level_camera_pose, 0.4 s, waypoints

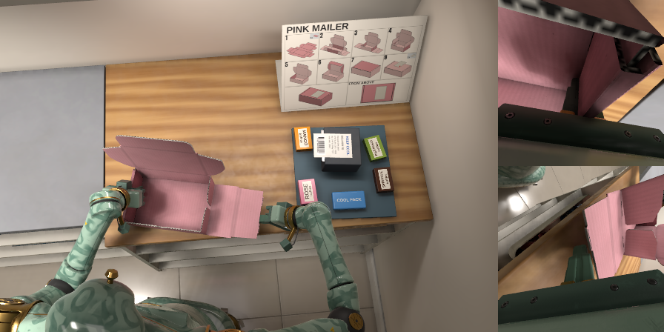R 32 1426 300, -76 64 10, -64 -77 10, 0. L -330 1431 393, 18 87 45, -98 13 14, 9. Base. Camera 2306, 1 95 31, 100 -1 0
R508857325424564510436423510000 L417858348518587545402513514009 B500500500

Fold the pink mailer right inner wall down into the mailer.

R507855325424565510436424509000 L418859348513588546401507514000
